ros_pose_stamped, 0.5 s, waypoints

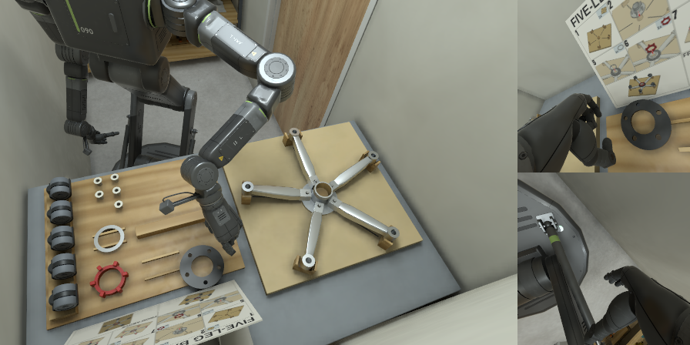R -42 -211 488, -65 53 -54, 3 -69 -72, 96, tips 15 -12 123, 21 106 124, 4 106 125, -12 107 122, -28 104 102. L 500 458 935, -2 -2 -100, -63 -78 3, 26, tips 16 -18 107, 16 -75 106, 6 -44 74, -10 -41 66, -21 -39 60. Base. Camera 812 534 1776, -55 -1 -84, -19 98 11
right_pose: {position: {x: -0.0419, y: -0.2105, z: 0.4885}, orientation: {x: -0.864, y: -0.151, z: 0.313, w: 0.363}}
right_gripper: {position: 0.0960}
right_thumb: {thumb_x: 0.0151, thumb_y: -0.0121, thumb_z: 0.1231}
right_index: {index_x: 0.0211, index_y: 0.1057, index_z: 0.1242}
right_middle: {middle_x: 0.0040, middle_y: 0.1064, middle_z: 0.1253}
right_ring: {ring_x: -0.0125, ring_y: 0.1067, ring_z: 0.1216}
right_little: {little_x: -0.0280, little_y: 0.1044, little_z: 0.1022}
left_pose: {position: {x: 0.5002, y: 0.4582, z: 0.9352}, orientation: {x: 0.942, y: -0.334, z: -0.006, w: 0.013}}
left_gripper: {position: 0.0261}
left_thumb: {thumb_x: 0.0157, thumb_y: -0.0181, thumb_z: 0.1071}
left_index: {index_x: 0.0165, index_y: -0.0746, index_z: 0.1065}
left_middle: {middle_x: 0.0060, middle_y: -0.0438, middle_z: 0.0738}
left_ring: {ring_x: -0.0096, ring_y: -0.0405, ring_z: 0.0661}
left_little: {little_x: -0.0212, little_y: -0.0393, little_z: 0.0595}
base: {forward: 0.0000, left: 0.0000, turn_left: 0.000}

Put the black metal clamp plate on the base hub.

right_pose: {position: {x: -0.0417, y: -0.2104, z: 0.4884}, orientation: {x: -0.864, y: -0.151, z: 0.313, w: 0.364}}
right_thumb: {thumb_x: 0.0149, thumb_y: -0.0120, thumb_z: 0.1231}
right_index: {index_x: 0.0211, index_y: 0.1056, index_z: 0.1243}
right_middle: {middle_x: 0.0039, middle_y: 0.1063, middle_z: 0.1253}
right_ring: {ring_x: -0.0126, ring_y: 0.1067, ring_z: 0.1216}
right_little: {little_x: -0.0282, little_y: 0.1043, little_z: 0.1022}
left_pose: {position: {x: 0.5448, y: 0.3907, z: 0.9035}, orientation: {x: 1.000, y: -0.025, z: 0.000, w: 0.002}}
left_gripper: {position: 0.0275}
left_thumb: {thumb_x: 0.0160, thumb_y: -0.0173, thumb_z: 0.1065}
left_index: {index_x: 0.0162, index_y: -0.0764, index_z: 0.1076}
left_middle: {middle_x: 0.0063, middle_y: -0.0435, middle_z: 0.0746}
left_ring: {ring_x: -0.0097, ring_y: -0.0399, ring_z: 0.0660}
left_little: {little_x: -0.0215, little_y: -0.0398, little_z: 0.0594}
base: {forward: -0.0002, left: 0.0001, turn_left: 0.000}
